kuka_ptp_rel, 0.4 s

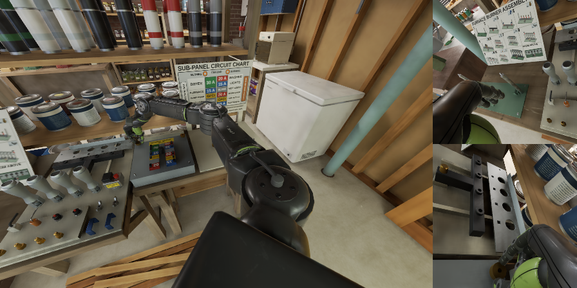R joints 84 46 -83 54 94 -53 -13, 663 -370 914, 0 3 -100, 96 29 1, 9, tips 12 30 124, 17 63 125, 6 45 69, -10 42 62, -22 41 56. L joints 102 30 -68 85 68 -96 49, 574 137 1146, 0 0 -100, -100 0 0, 96, tips 15 12 123, 21 -106 124, 4 -106 125, -13 -107 122, -28 -104 102. Torso joints 379. Base. Head -61 40. Camera 65 -76 1357, 37 -67 -64, -88 -48 0

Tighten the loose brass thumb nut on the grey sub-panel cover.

R: GRIP(15.4)
R: SET_thumb({thumb_x -4.7, thumb_y -21.3, thumb_z 4.8})
R: SET_index({index_x -2.5, index_y 20.4, index_z 4.8})
